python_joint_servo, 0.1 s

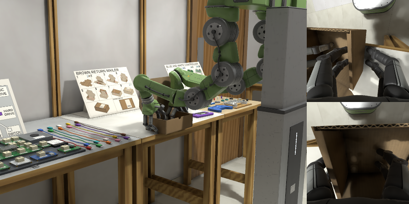R joints -21 -6 52 56 134 127 66, 485 -41 17, 0 0 -100, 0 100 0, 90, tips 18 -53 146, 18 53 147, -18 53 147, -18 -53 147. L joints 5 -12 49 67 157 132 42, 477 128 33, 0 -43 -90, 0 90 -43, 41, tips 19 28 147, 18 -29 146, -18 -29 147, -18 28 147. Torso joints 714. Base. Camera -755 1527 500, 66 -73 -18, -74 -67 0
right.servo_j([-0.372, -0.107, 0.902, 0.984, 2.346, 2.224, 1.152])
right.gripper.move(0.090)
right.move_thumb(0.018, -0.053, 0.146)
right.move_index(0.018, 0.053, 0.147)
right.move_middle(-0.018, 0.053, 0.147)
right.move_ring(-0.018, -0.053, 0.147)
left.servo_j([0.095, -0.213, 0.859, 1.166, 2.746, 2.313, 0.737])
left.gripper.move(0.041)
left.move_thumb(0.019, 0.028, 0.147)
left.move_index(0.018, -0.029, 0.146)
left.move_middle(-0.018, -0.029, 0.147)
left.move_ring(-0.018, 0.028, 0.147)
torso.move(0.714)
base.move(0.000, 0.000, 0.000)

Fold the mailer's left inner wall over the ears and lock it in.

right.servo_j([-0.386, -0.095, 0.887, 0.968, 2.326, 2.214, 1.173])
right.gripper.move(0.093)
right.move_index(0.018, 0.055, 0.148)
right.move_middle(-0.018, 0.051, 0.147)
left.servo_j([0.095, -0.210, 0.858, 1.163, 2.742, 2.312, 0.736])
left.gripper.move(0.037)
left.move_index(0.018, -0.025, 0.146)
left.move_middle(-0.018, -0.027, 0.146)
